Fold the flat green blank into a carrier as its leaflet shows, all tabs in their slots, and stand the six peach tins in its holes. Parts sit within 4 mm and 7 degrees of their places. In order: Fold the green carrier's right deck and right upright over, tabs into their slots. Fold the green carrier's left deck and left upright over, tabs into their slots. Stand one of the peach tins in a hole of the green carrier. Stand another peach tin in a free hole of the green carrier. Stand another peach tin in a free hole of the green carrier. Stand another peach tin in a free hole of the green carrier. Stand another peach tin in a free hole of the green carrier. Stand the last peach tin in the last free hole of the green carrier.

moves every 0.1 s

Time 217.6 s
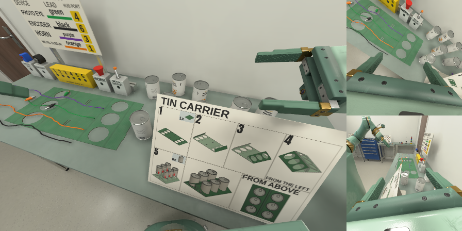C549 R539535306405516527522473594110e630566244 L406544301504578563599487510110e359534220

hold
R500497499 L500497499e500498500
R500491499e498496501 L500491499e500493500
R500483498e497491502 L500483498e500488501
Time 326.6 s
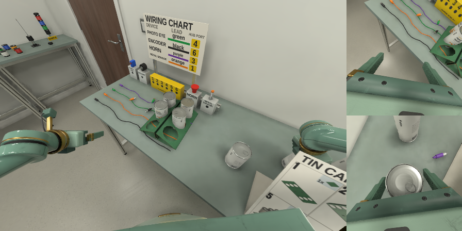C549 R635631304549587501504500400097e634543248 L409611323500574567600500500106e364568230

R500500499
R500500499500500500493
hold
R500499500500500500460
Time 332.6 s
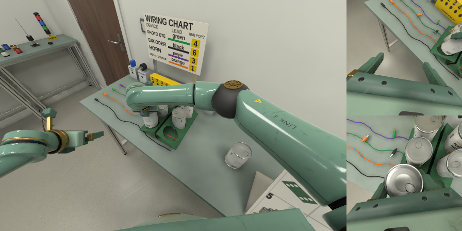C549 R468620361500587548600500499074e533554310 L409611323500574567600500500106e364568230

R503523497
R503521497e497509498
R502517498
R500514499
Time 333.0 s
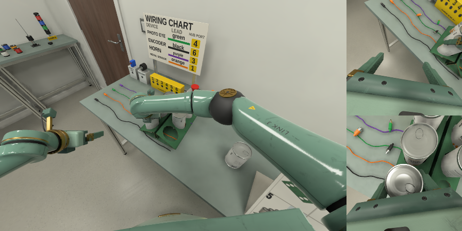C549 R468629361501587549600500499074e532558309 L409611323500574567600500500106e364568230

R500507499
R500502499500501500519
hold
hold
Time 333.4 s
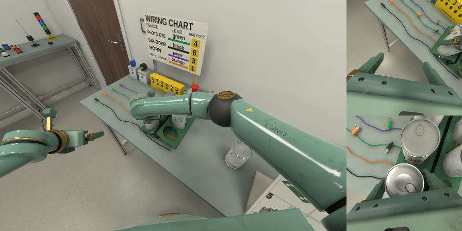C549 R468630361501587549600500498093e532560308 L409611323500574567600500500106e364568230

hold
R501497499
R501484497
R501469495
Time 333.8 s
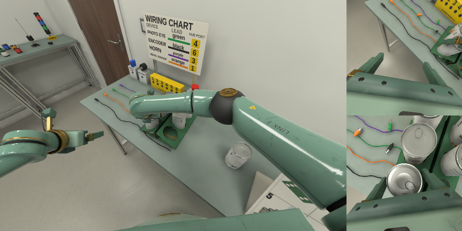C549 R468628360501587549600500499093e533558309 L409611323500574567600500500106e364568230

R504458493
R511455492500502500500
R529469490500506500500e527475511
R547487489500510499500
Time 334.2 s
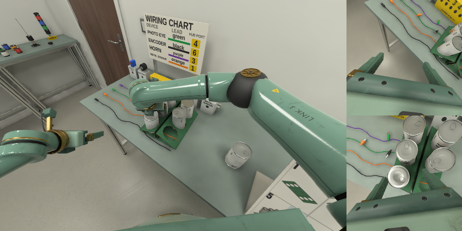C549 R477611356504587549600500493093e542548313 L410611323500574567600500500106e364568230

R555497489500512499500
R556499489500513499500
R557500488500513499500
R557500488500513498500
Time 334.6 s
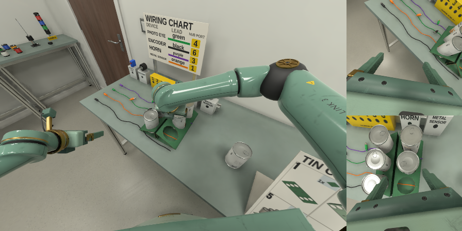C549 R498610352512587549597500477093e561543315 L409610323500574567600500500106e364568230

R556500488500513498500
R556500488500513499500
R556500488500513499500
R556499488500513498500
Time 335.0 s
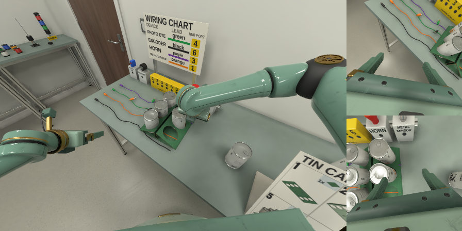C549 R525610346523586546590499457093e578539312 L409610323500574567600500500106e364568230

R556500488499512498500
R556500488500512499500
R557500487500513499500
R556500486500513499500
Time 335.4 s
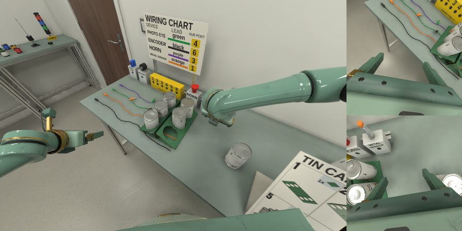C549 R550610341532586541581498441093e596537305 L409610323500574567600500500106e364568230

R555500485500513499500
R554500485500513498500
R555500484500513498500
R554500483500512499503
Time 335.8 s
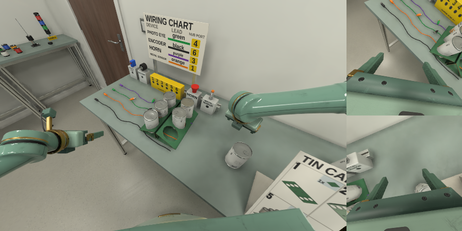C549 R573611334540585535569497427093e612537292 L409611323500574567600500500106e364568230

R553501481500512499500
R553501480501513499500
R552501480501513498500
R552501480500512498500
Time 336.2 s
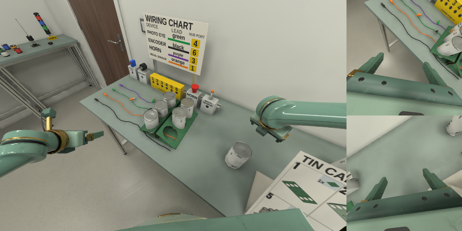C549 R597611325547584527554497416096e626539275 L409610323500574567600500500106e364568230

R552501480500512499500
R551501480501512499503
R551501479501512499500
R550501479500512499500
